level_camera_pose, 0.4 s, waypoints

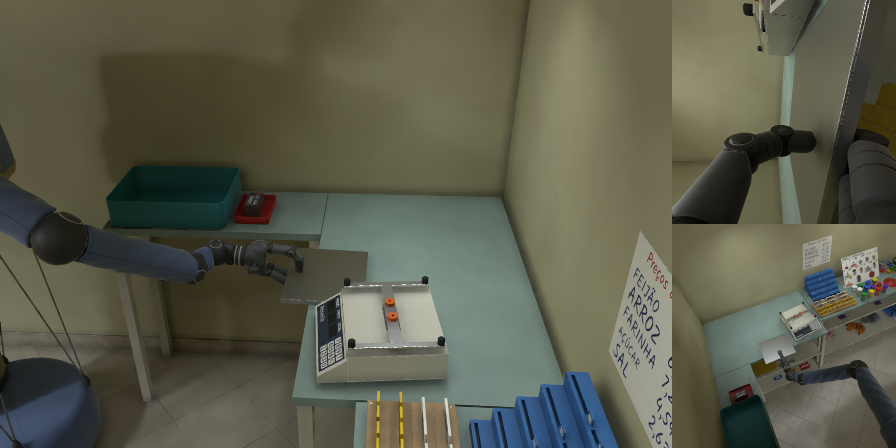R -96 998 1540, 99 9 -9, -9 100 1, 0, tips 0 22 150, 15 41 181, -15 41 181. Base. Camera 1048, 0 49 87, 100 1 0
R476749635599509491491600501000t500500500i500500500m500500500 B500500500

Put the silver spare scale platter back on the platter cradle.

R476732635599509491491600501000t500520469i500471494m500470494
